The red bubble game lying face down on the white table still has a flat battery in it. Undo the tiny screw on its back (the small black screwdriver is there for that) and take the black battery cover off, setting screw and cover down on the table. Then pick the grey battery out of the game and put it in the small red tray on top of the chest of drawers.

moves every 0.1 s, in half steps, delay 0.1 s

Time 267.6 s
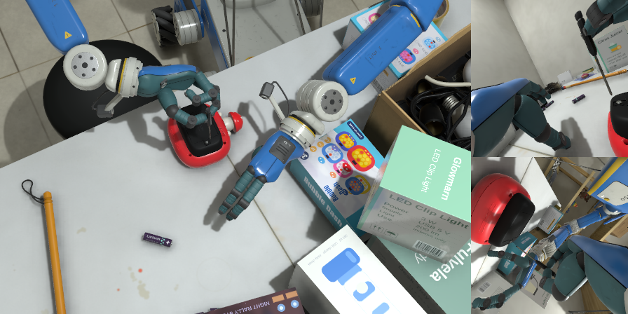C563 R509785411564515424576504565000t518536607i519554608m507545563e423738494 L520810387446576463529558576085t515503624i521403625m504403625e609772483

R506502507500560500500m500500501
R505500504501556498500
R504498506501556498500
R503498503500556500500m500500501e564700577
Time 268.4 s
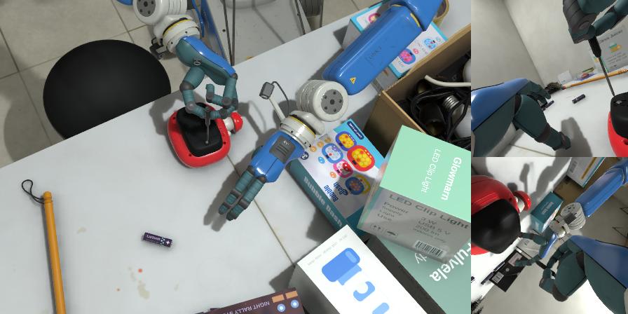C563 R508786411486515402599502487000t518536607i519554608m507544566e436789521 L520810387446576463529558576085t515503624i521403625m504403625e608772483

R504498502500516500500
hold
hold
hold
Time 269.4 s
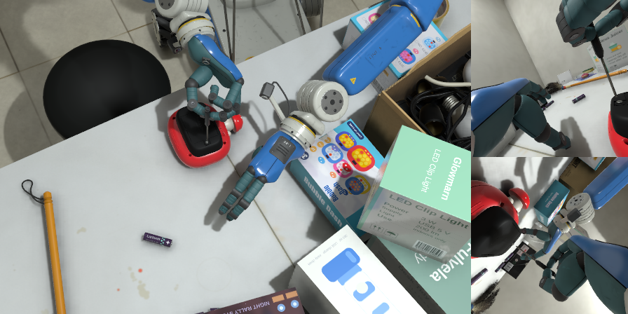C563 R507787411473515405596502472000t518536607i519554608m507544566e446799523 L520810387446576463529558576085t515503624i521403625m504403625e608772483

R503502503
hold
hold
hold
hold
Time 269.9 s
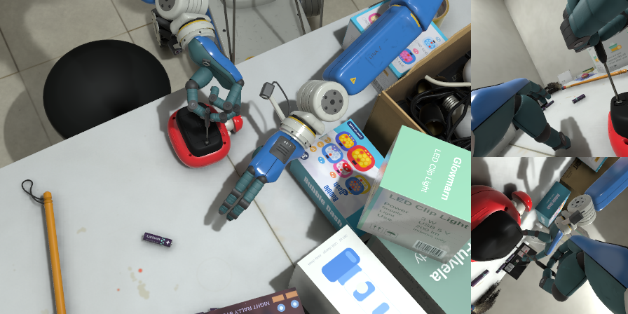C563 R508788412473515405596502473000t518536607i519554608m507544566e447800524 L520810387446576463529558576085t515503624i521403625m504403625e608772483

R501500503t500506497i502492495m500500501
R501504503t500511494i502488492
Rt501515492i503486489m500500499
R499504502500498500500m500501498
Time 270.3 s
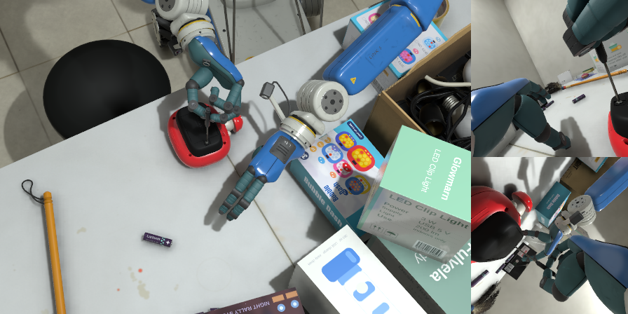C563 R508789412473515405596502473000t517536607i521554608m507544566e447800524 L520810387446576463529558576085t515503624i521403625m504403625e608772483

R497502501500486500500i502485489m500500497
R497500501500470500500m500500498
R495500502500462500500t503514493
R495500502502460501500
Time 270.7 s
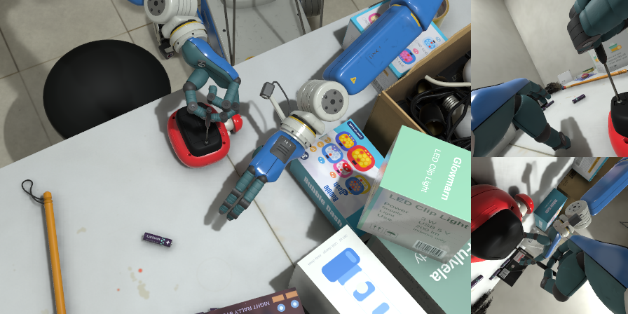C563 R508789412486514402599501486000t516537606i519554608m507544563e440793523 L520810387446576463529558576085t515503624i521403625m504403625e608772483

R496500500502460501500
R497502501500460500500
R497502501500460500500
R496500500502460501500
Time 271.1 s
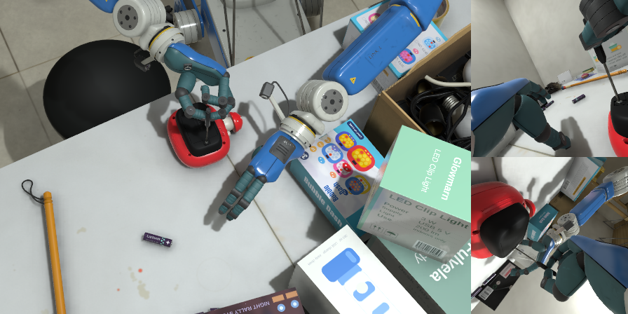C563 R508789412513514402599501513000t516537606i519554608m507544563e424770516 L520810387446576463529558576085t515503624i521403625m504403625e608772483

R494500499502460501500
R494500499500460500500
R496500500500460500500
R496500500500460500500
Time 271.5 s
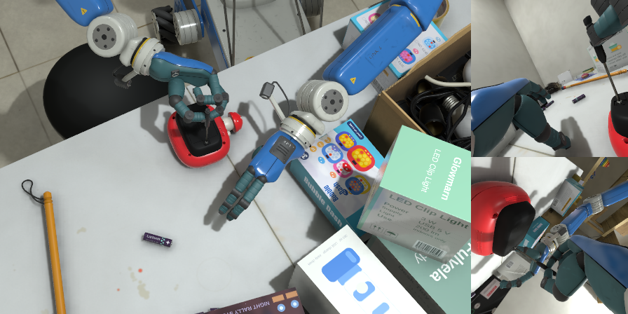C563 R508789412539514409592501540000t516537606i519554608m507544563e420748505 L520810387446576463529558576085t515503624i521403625m504403625e608772483

R494500499499460502500
R496500500501458503500
R496500498501458503500
R496500498500460500500
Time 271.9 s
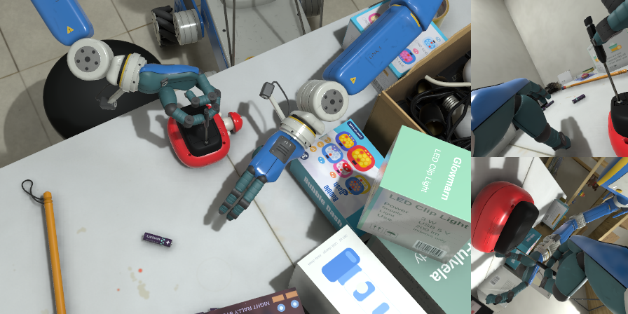C563 R508789412563515424577502564000t516537606i519554608m507544563e422741496 L520810387446576463529558576085t515503624i521403625m504403625e608772483

R496500498500460500500
R498500499500460500500
R499502497501460503500
R501502498501460503500
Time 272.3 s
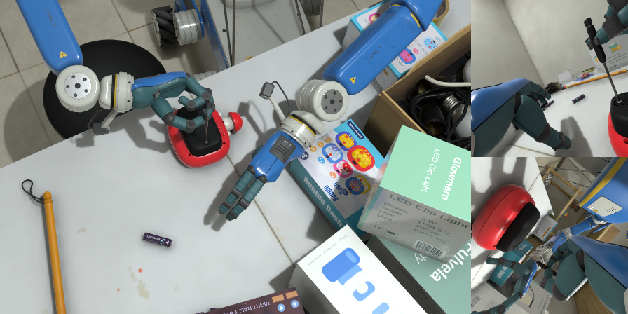C563 R508789412582514444557501582000t516537606i519554609m507544563e426746488 L520810387446576463529558576085t515503624i521403625m504403625e608772483

R498502499501460503500
R499502497500460500500
R501502498500460500500
R501502498500460500500
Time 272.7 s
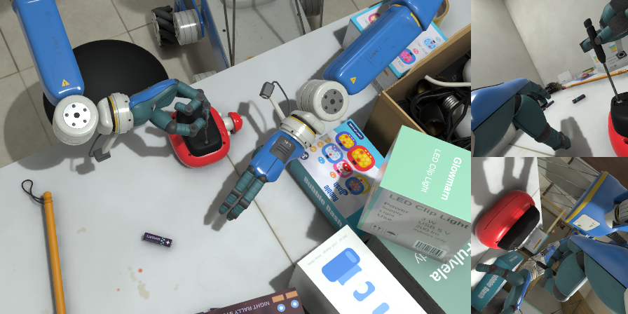C563 R508789412594515469531502595000t516537606i519554609m507544563e433751478 L520810387446576463529558576085t515503624i521403625m504403625e608772483

R501502498500460500500
R501502498500462500500t504513494i503484488m500501499
R503500499500474500500
hold
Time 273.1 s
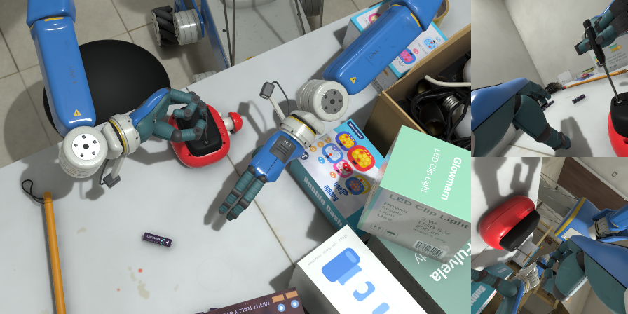C563 R508789413599515494506502600000t516537606i519554609m507545563e444756467 L520810387446576463529558576085t515503624i521403625m504403625e608772483

hold
hold
R501498503
R504496502
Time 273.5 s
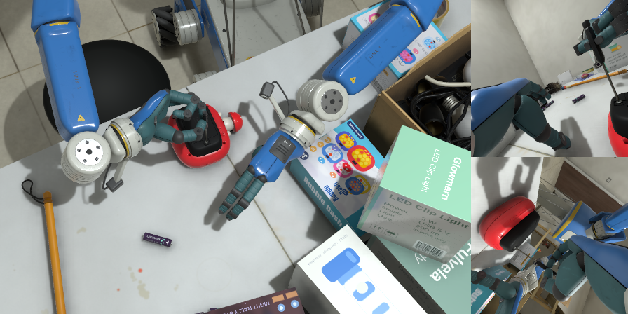C563 R508789413599515497503502600000t517537607i519554609m507545562e447756465 L520810387446576463529558576085t515503624i521403625m504403625e608772483

R504494502
hold
R501494503
hold
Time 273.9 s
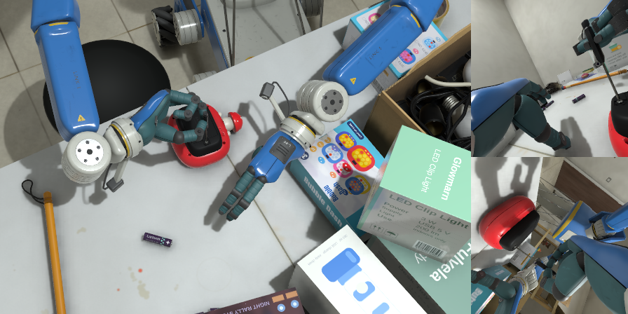C563 R508789413599515497503501600000t518537607i519554609m507545562e446756465 L520810387446576463529558576085t515503624i521403625m504403625e608772483

hold
hold
R501490503t502510496i502488490
R501486503t502507497i502489491
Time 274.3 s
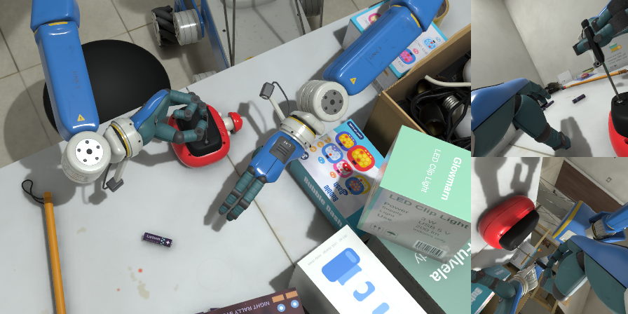C563 R508788413599515496503502600000t518537607i519554609m507545562e446756465 L520810387446576463529558576085t515503624i521403625m504403625e608772483

R503486503500506500500t502506498i502491493
R502488505500516500500t501505498i501492494
R501492507500534500500i501494495
R501494507500552500500t500504498i501495496
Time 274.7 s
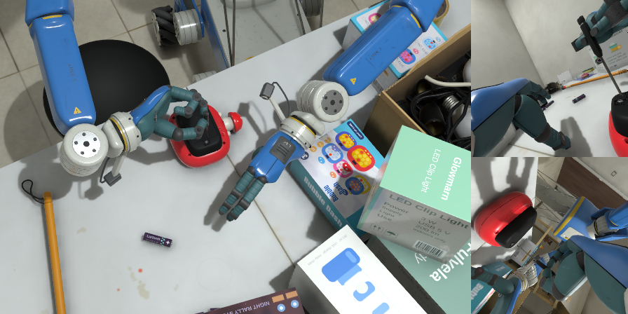C563 R509786412598515489511501599000t519536607i519553608m507545562e444755468 L520810387446576463529558576085t515503624i521403625m504403625e608772483

R504496511500572500500e417454592
R506494511500584500500i501495497m500500501e418434604
R507494510500590500500t500503499m500499501e433428599
R509496509500594500500m500499502e450444592
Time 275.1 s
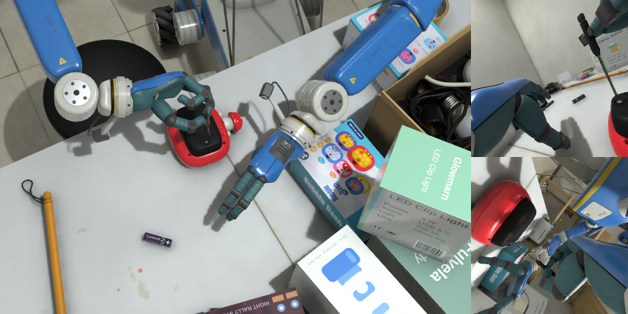C563 R509786412580515443558501581000t519536607i519554608m507545563e428746485 L520810387446576463529558576085t515503624i521403625m504403625e608772483

R508498506500586500500i501496497
R507500508501572503500
R506500507501560503500m500500501
R506500505502558501500
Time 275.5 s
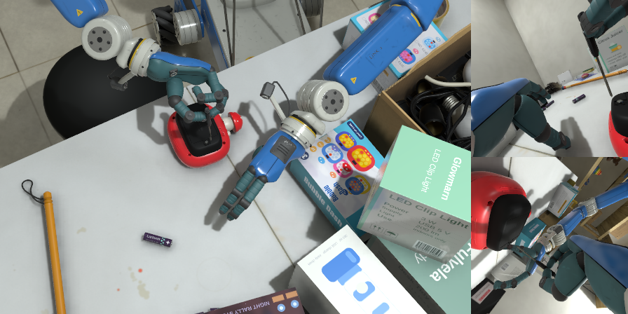C563 R509786411538516409592502538000t519536607i519554608m507544564e420741501 L520810387446576463529558576085t515503624i521403625m504403625e608772483

R505500504500556500500
R505498504500558500500m500500501e565700575
R504496502499556502500t499503499e589676551
R504496500500552500500e596642530
